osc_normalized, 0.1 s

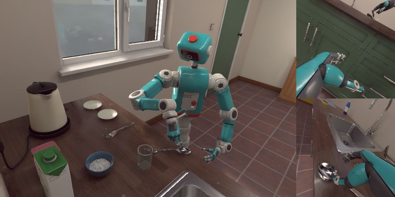R 434 -100 971, 6 40 -91, 100 -6 4, 37, tips 10 7 82, 16 54 83, 5 54 83, -7 26 43, -14 26 40. L 216 100 714, -7 -99 -10, -100 7 2, 63, tips 10 8 81, 14 -69 82, 3 -70 83, -8 -70 80, -19 -69 68. Camera 1059 -255 1497, -89 1 -46, -2 100 6

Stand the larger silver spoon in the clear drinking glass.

[0.000, 0.000, 0.000, -0.005, -0.001, -0.002, -0.15, 0.000, 0.000, 0.000, 0.000, 0.000, 0.000, 0.000, 0.000, 0.000, 0.000, 0.000, 0.000, 0.000, 0.000, 0.000, 0.000, 0.000, 0.000, 0.000, 0.000, 0.000, -1.00, 0.000, 0.000, 0.000, 0.000, 0.000, 0.000, 0.000, 0.000, 0.000, 0.000, 0.000, 0.000, 0.000, 0.000, 0.000]
